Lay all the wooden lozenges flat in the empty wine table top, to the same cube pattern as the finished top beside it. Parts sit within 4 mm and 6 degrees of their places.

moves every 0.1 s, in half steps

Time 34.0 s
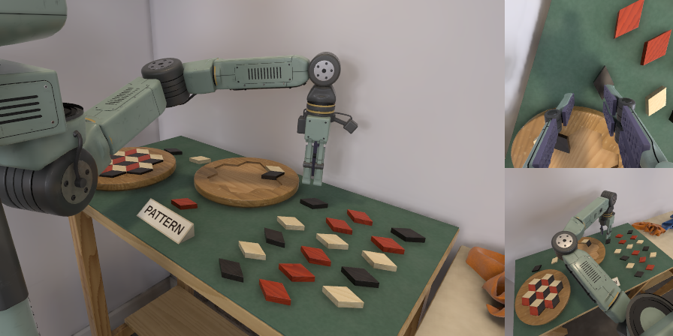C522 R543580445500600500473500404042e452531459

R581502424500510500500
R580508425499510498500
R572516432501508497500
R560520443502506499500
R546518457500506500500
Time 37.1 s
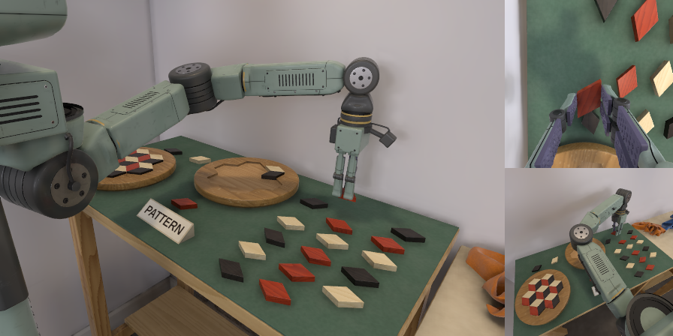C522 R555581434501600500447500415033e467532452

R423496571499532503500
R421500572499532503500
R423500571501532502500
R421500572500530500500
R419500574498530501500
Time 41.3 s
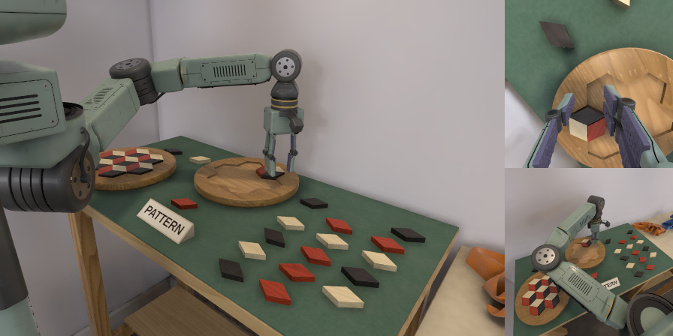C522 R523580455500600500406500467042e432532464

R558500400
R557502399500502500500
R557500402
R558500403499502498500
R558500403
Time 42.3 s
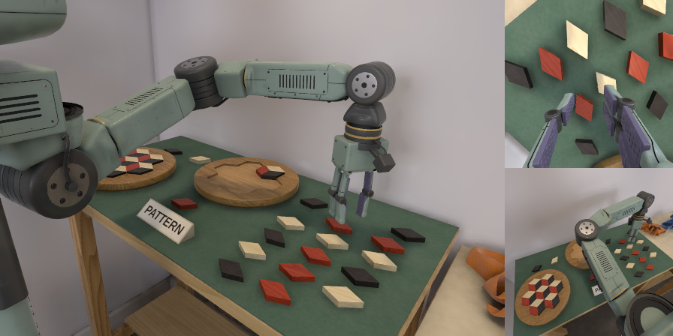C522 R554581401499600500405499470042e474528447

R552516412
R544520425499502498500
R533516444499502498500
R520510465
R509506482
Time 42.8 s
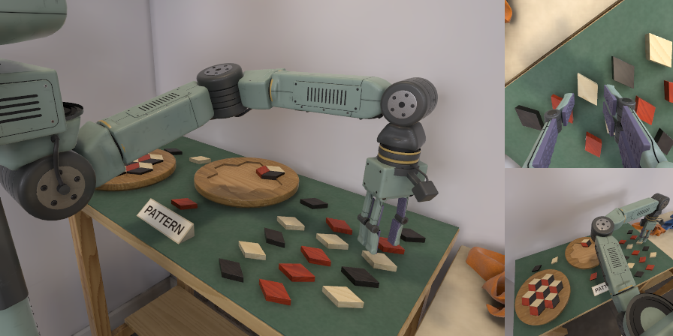C522 R563584385500600500404499471042e487530435

R504502495
hold
hold
R501520502
R501538502
R501538502
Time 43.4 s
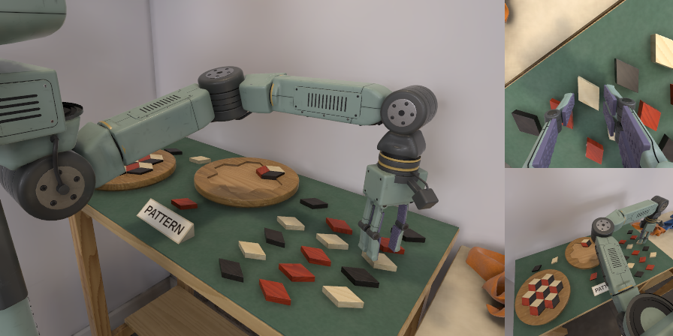C522 R563589385500600499404500471042e488532435

R500524500
R500512500
R500506500
hold
R500500500500500500483
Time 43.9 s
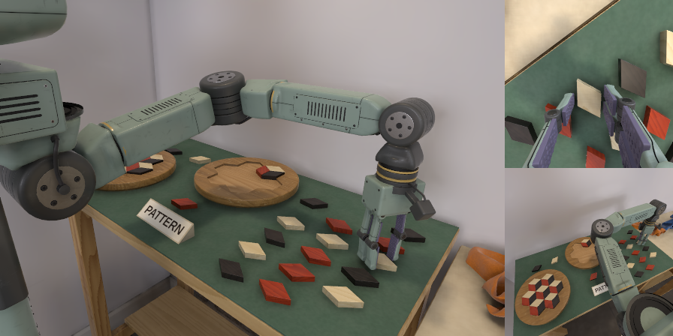C522 R563592385500600499404500471043e488534436

hold
hold
hold
hold
hold
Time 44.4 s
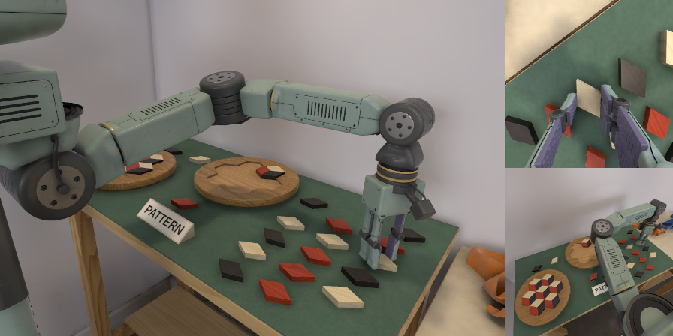C522 R563592385500600499404500471034e488534436

hold
hold
R500480500
R498462504
R490454517
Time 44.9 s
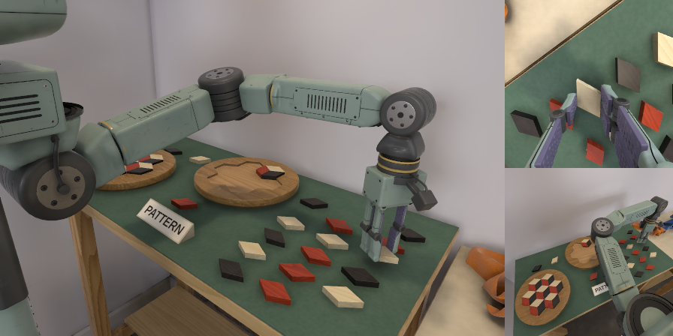C522 R563587386500600499404500471033e488532436

R479456533
R465466555500498500500
R452478576
R444490588501498502500
R442496592
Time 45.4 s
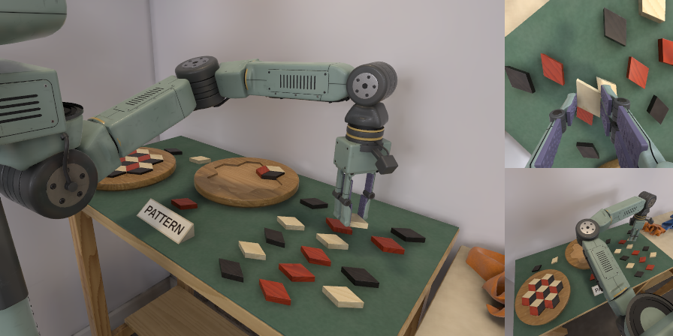C522 R551580404501600500405500470033e474528446

R438498595499498503500
R440500593
R438500595500498500500
R440500593
R442500592501496502500
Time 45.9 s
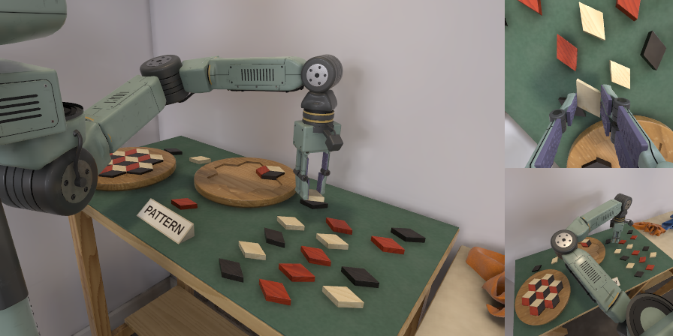C522 R535580430501600499405501468033e452529459

R442502592
R440502593
R440500593500498500500
R448500583
R455504573501498502500
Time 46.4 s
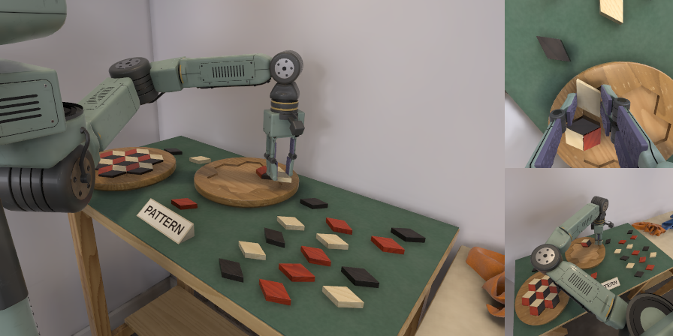C522 R520580454500600499406500466033e432531464

R468506553
R477508534
R490506517
hold
R500500500
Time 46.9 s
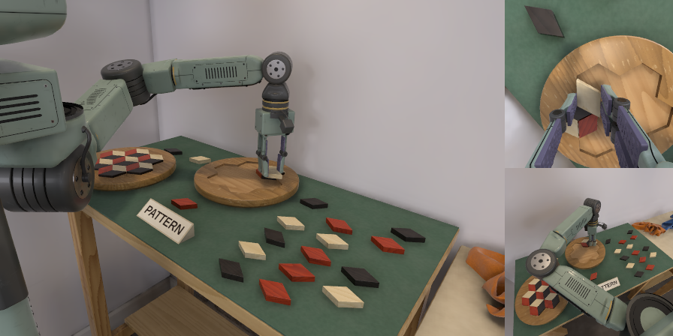C522 R516582460500600500406500466033e427533464

hold
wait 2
R501508497500498500500
R501516497
R500516500
R501512502
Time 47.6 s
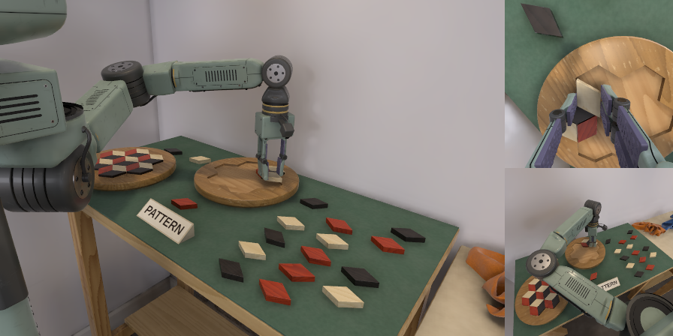C522 R516584460500600500406500465033e427533465

R499506503
R501504504
R501504504
R501506502
R502504499
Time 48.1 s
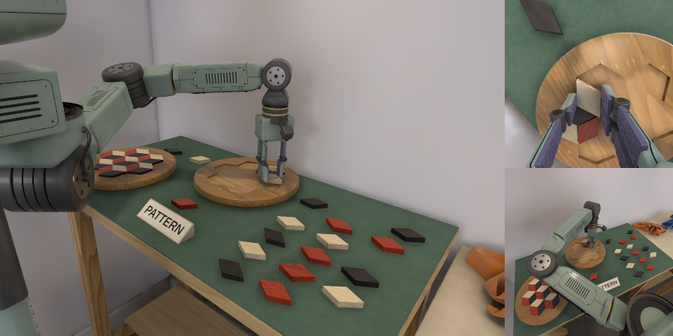C522 R516586461500600500406500465033e427534465

R502502499499500498510
R502500499499500498503
R500500500500500500500
hold
hold
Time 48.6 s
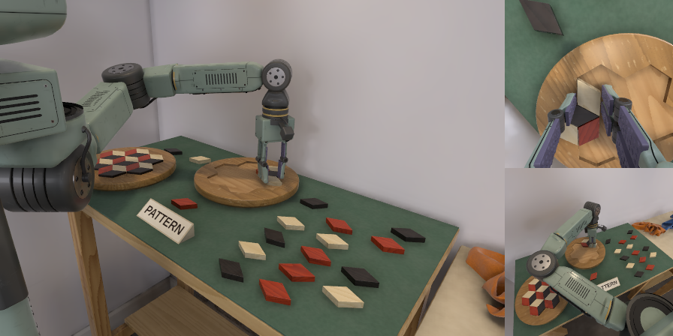C522 R516586460500600500406500465037e427535465

hold
hold
R500486500
R502474499500500500506
R514472488
R532480476500498500500
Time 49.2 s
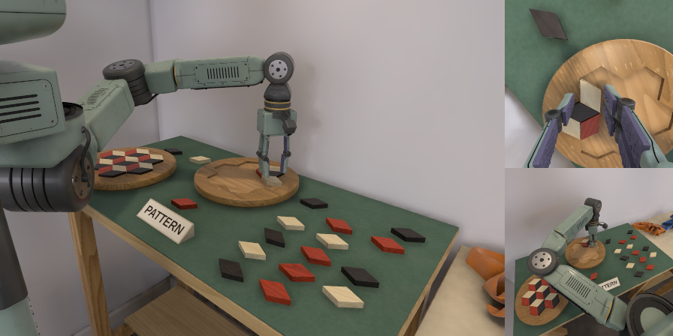C522 R518581459500600500406500465043e428533464

R555488460500496500500
R571494448500496500500
R583498437500496500500
R585500436500496500500
R588500434502496499500
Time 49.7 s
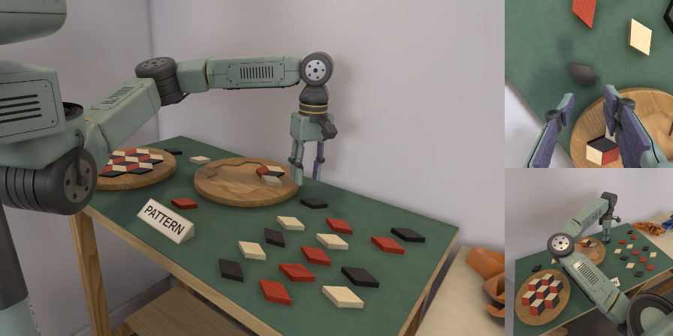C522 R539580444499600499408499461042e448530460

R588500434502496499500
R590500433501496497500
R586500435499496498500
R588500434500496500500
R586502435502496499500
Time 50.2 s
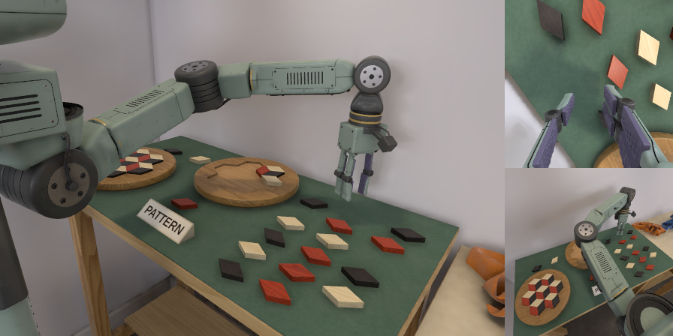C522 R562580426499600500409499458042e473530448

R586504435501496497500
R585508436501496497500
R579516442
R567520450502496499500
R549518465
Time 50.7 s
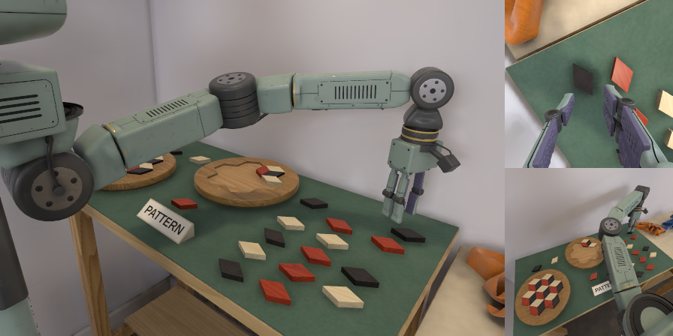C522 R583583410499600500411499454042e494533429

R532512476499498498500
R516506492
hold
hold
hold
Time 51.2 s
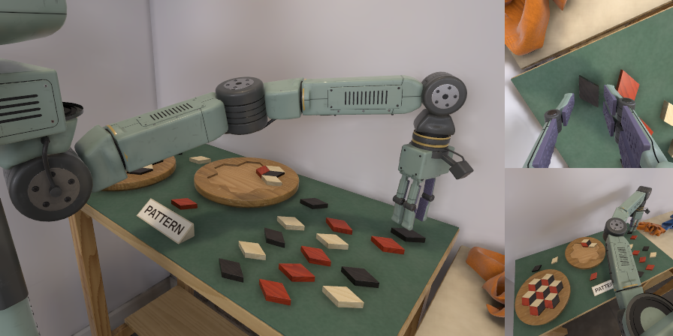C522 R586585408500600500411500454042e497535424

R498520501
R498538501
R501540502
R500526500
R500512500
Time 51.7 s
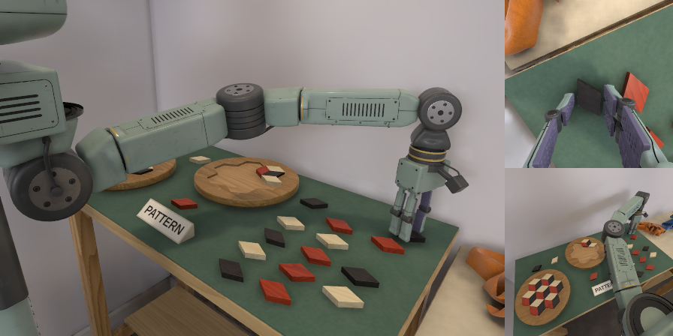C522 R585592408500600500411500454042e497538426

hold
hold
R500500500502500499483
hold
hold
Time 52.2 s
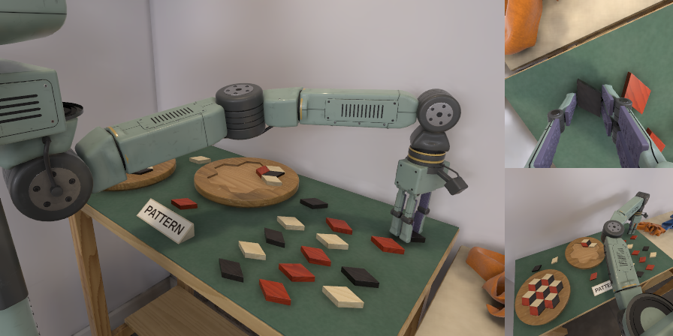C522 R586592408501600500411501454034e497538426

hold
hold
hold
R500500500500500500491
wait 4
R500480500
